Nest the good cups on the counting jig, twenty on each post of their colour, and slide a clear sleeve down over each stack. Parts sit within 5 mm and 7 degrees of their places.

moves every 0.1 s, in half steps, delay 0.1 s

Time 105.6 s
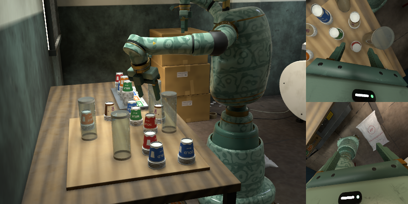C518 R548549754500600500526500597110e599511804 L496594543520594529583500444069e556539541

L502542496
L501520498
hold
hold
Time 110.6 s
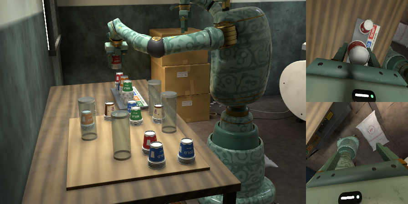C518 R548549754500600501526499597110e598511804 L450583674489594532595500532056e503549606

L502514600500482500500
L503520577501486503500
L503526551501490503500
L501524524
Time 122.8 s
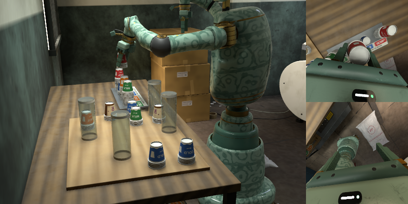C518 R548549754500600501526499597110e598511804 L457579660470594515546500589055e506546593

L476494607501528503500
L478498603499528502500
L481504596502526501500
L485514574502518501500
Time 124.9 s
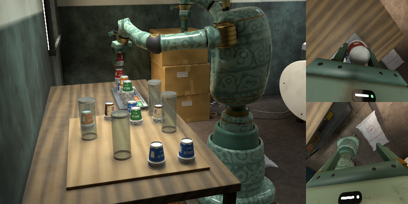C518 R548549754500600500526500597110e599511804 L450586692475594524570500572055e503550621

L502566501
L503564499
L501548498
L501528498
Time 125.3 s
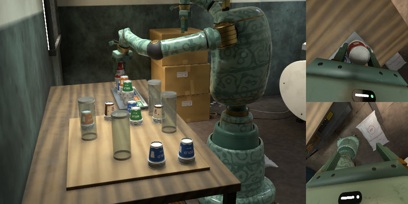C518 R548549754500600500526500597110e599511804 L450599692476594524570500572055e504557621

L502512501500502500514
hold
hold
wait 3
L502474496
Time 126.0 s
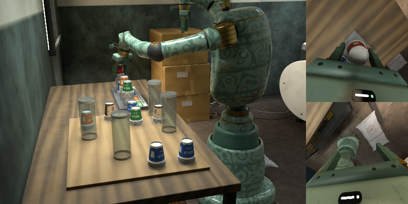C518 R548549754500600500526500597110e599511804 L450601693476594524570500571069e504558621

L502446494
L504420484
L508412471499500497500
L511424451495500496500
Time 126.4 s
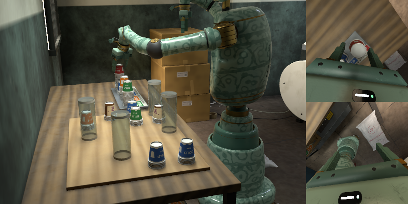C518 R548549754500600500526500597110e599511804 L451588690476594524570500571069e503551617

L516448433493500495500
L520474413494500493500
L524496398495500491500
L527508390493500491500
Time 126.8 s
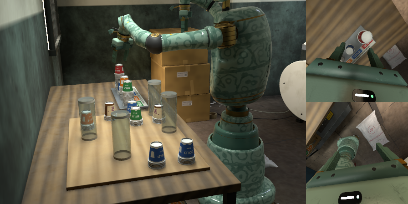C518 R548549754500600500526500597110e599511804 L454579675479596520570500571069e504547602

L528514388491500490500
L528514388491500490500
L526514388493500491500
L526514388492500493500
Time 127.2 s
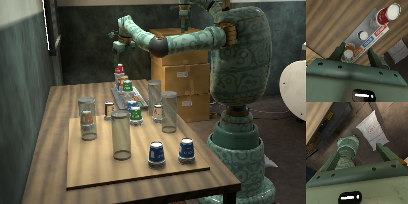C518 R548549754500600500526500597110e599511804 L460582651484598515570500571069e509547584

L528514388490500492500
L528514388491500490500
L527516386493500491500
L527518386493500491500
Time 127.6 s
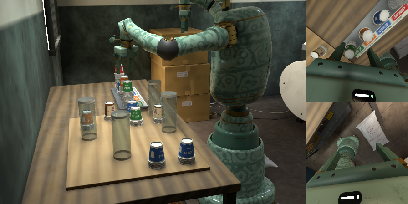C518 R548549754500600500526500597110e599511804 L465585627490599510570500571069e519547568

L529518387491500490500
L527522390490500492500
L527528392492500493500
L527538397492500493500
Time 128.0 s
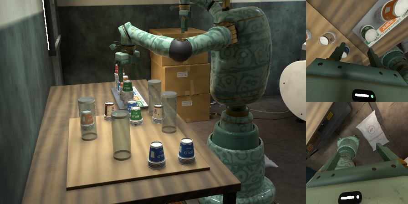C518 R548549754500600500526500597110e599511804 L471590604495600504570500571069e531547556

L523546406492500493500
L516552435
L511550463497500497500
L507534483
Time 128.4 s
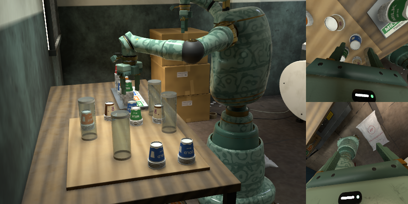C518 R548549754500600500526500597110e599511804 L475600587500600501570500571069e538548551

L502518494
hold
hold
hold
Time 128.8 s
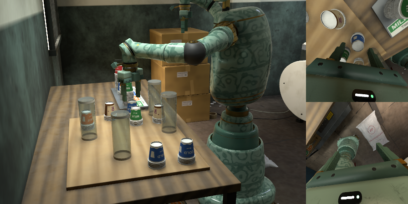C518 R548549754500600501526499597110e599511804 L475603585500600500570500571069e538548550

hold
hold
L501500503
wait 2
L500498500
hold
L502502501
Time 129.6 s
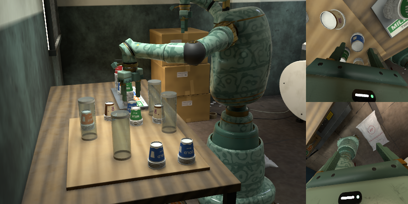C518 R548549754500600501526499597110e599511804 L475603586500600500570500571069e538548550

L504518500
L504540500
L503570499
L503588499
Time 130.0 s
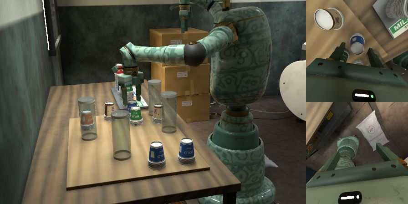C518 R548549754500600500526500597110e599511804 L476612586501600500570500571069e538551551

L503570499499500502500
L503536499
L502512501
hold
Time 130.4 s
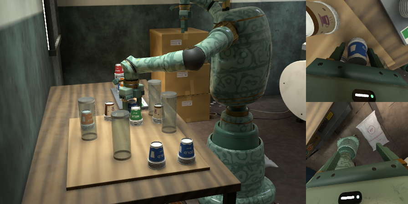C518 R548549754500600500526500597110e599511804 L476622586500600500570500571069e538554551

hold
L500498500500500500485
hold
hold
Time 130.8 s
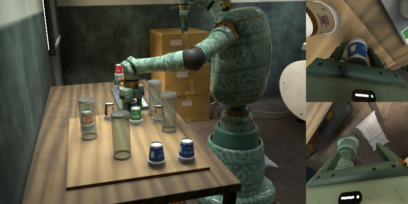C518 R548549754500600501526499597110e599511804 L476622586500600500570500571057e538554551

L500500500
hold
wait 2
L502474501
L500446504
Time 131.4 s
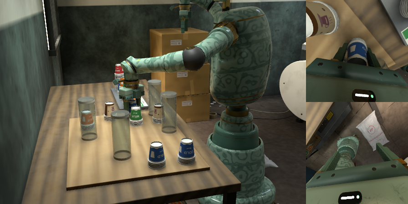C518 R548549754500600501526499597110e599511804 L476620586500600500570500571056e538553551

L498422510500498500500
L494408519
L492402531500498500500
L489404547501498498500
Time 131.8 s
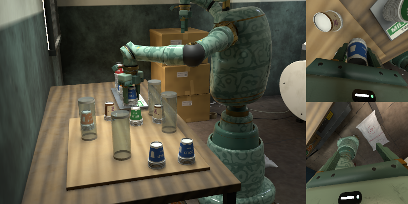C518 R548549754500600501526499597110e599511804 L475602590499600500569501572056e536549552

L485414563501496498500
L482426577500494500500
L479442589500494500500
L478458597501496498500
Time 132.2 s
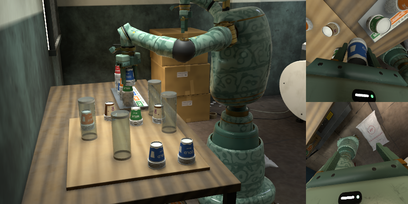C518 R548549754500600501526499597110e598511804 L471586605499600500567500575056e526546560

L476472602501494498500
L475482604500494500500
L477488605500494500500
L477494605499494502500
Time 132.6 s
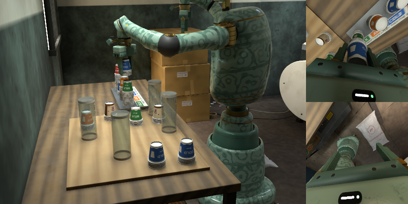C518 R548549754500600501526499597110e598511804 L466582628501600500563500577056e513543576

L477498605501494503500
L477504605502494501500
L475510604502494501500
L476518602501494503500
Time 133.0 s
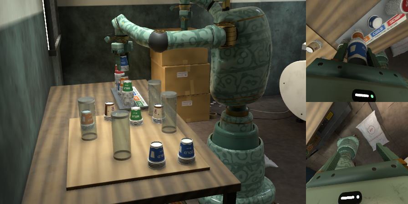C518 R548549754500600501526499597110e598511804 L460582650501600500560500580056e505542596

L479532593501494503500
L484546578
L488552551502498501500
L493552527
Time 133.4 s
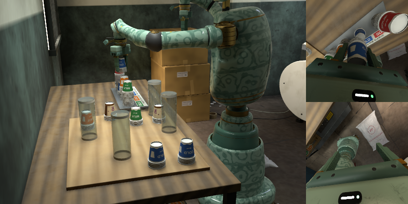C518 R548549754500600501526499597110e598511804 L457591667501600500557500582056e502546613

L496536509501498503500
L500520500
hold
hold
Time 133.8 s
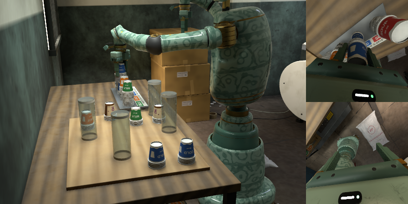C518 R548549754500600501526499597110e599511804 L456596668500600500556500583056e503549614

hold
L502500501
L502502501
L504514502
L506530500
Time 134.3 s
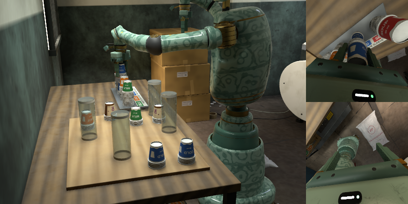C518 R548549754500600500526500597110e599511804 L456597668500600500556500583056e503549613

L504550500
L503562499
L502560501
L500546500
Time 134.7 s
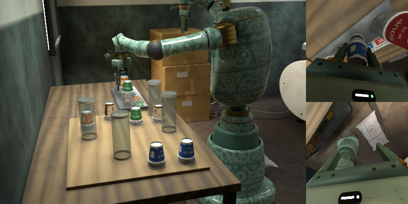C518 R548549754500600500526499597110e599511804 L457610669500600500556500583056e504556614

L501528498
L501512498500500500513
hold
hold
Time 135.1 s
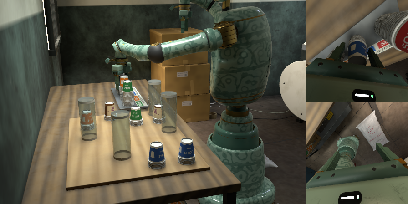C518 R548549754500600500526500597110e599511804 L457614668500600500556500583069e504558614

hold
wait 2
L501474498
L502446496
L505420489500496500500
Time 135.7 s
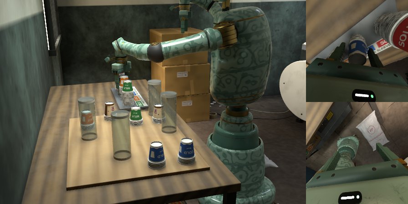C518 R548549754500600500526500597110e599511804 L457608668500600500556500583069e504555613

L509406478499494502500
L516402461499490502500
L523410443499484502500
L526424424498480504500
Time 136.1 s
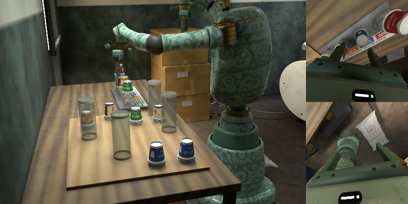C518 R548549754500600500526500597110e599511804 L460589660498600500550502587069e503545603

L532440411498476504500
L535460404498474504500
L537474398498472504500
L538488395498472504500
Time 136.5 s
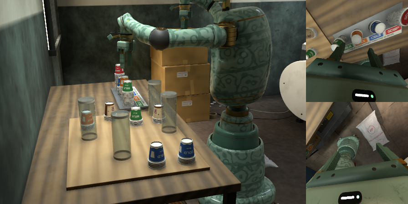C518 R548549754500600500526500597110e599511804 L467579640493600498533504594069e510538582

L539496393498472504500
L539500393496472505500
L539502393496472505500
L539502393498472504500
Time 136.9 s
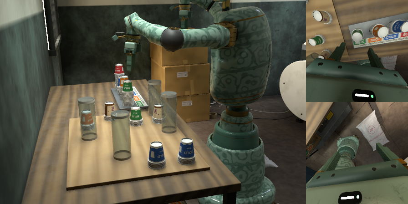C518 R548549754500600500526500597110e599511804 L475579617490599495513507599069e523537563

L539502393498470504500
L539502393498470506500
L539504393496472505500
L540504391496472505500
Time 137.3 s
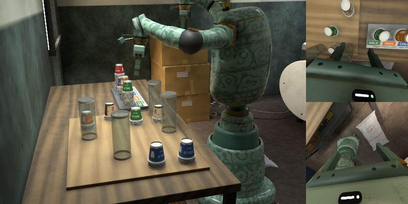C518 R548549754500600500526500597110e599511804 L483580595487599491491508599069e540538549

L542502392498472506500
L542502392498472506500
L541502394498472506500
L539502393498472506500
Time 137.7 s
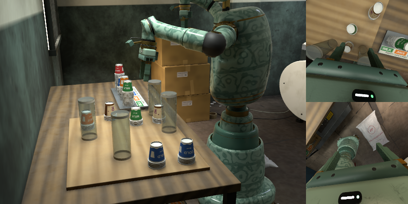C518 R548549754500600500526500597110e599511804 L492581572485598487470508595069e560539540

L539502393498472506500
L541502394496472505500
L541502394496472505500e569510494
L541502394498472506500e564514498
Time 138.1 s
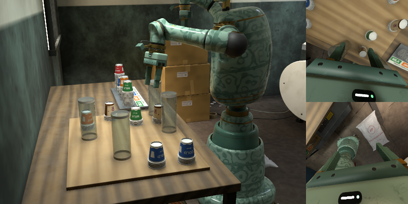C518 R548549754500600500526500597110e599511804 L500581549484597482451507587069e577540537

L540502395498472506500e558512500
L540502395498472506500e553510502
L540502395497472507500e546512504
L540504395495472507500e537512504
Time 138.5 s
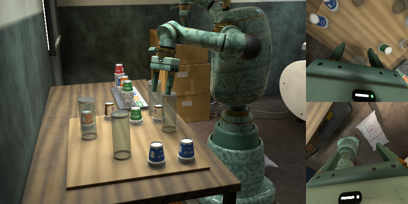C518 R548549754500600500526500597110e599511804 L509582527483596478434505575069e589542538

L543504394496472505500e531508504
L542506396498472506500e520514504
L540512395497472507500
L540522397495472507500
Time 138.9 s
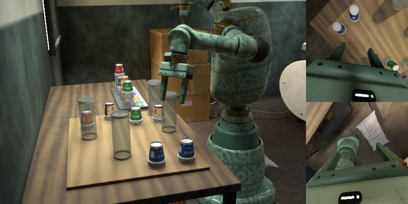C518 R548549754500600500526500597110e598511804 L517584504484595474419503559069e594545539

L538530401496474505500
L534544412498478506500e497520501
L527558429496480505500e494526500
L516560455497486503500e498524504
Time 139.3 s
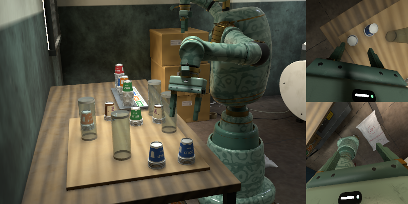C518 R548549754500600500526500597110e599511804 L524594485486594470410500544069e593549539

L509554478
L503536493
L499518497
hold
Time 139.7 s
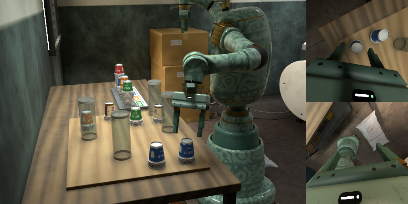C518 R548549754500600500526500597110e599511804 L526602482486594469409500542069e593551539

hold
hold
hold
L497518503
L494542504
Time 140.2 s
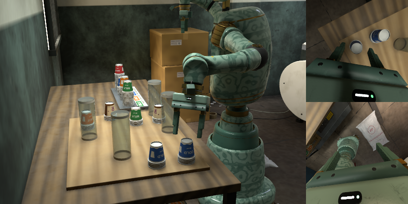C518 R548549754500600501526499597110e598511804 L525603482486594469409500542069e593551539

L495574502e492520503
L499592502e491530505
L502570501
L502536501
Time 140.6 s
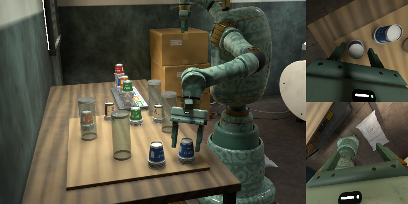C518 R548549754500600500526500597110e599510804 L524619483486594469409500542069e591556540

L502514501
hold
hold
L500498500500500500484
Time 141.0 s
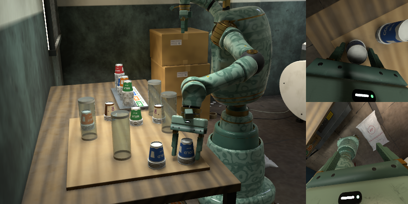C518 R548549754500600500526499597110e599511804 L524622483486594469409500542069e590556540

L500498500
hold
hold
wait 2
L502474501
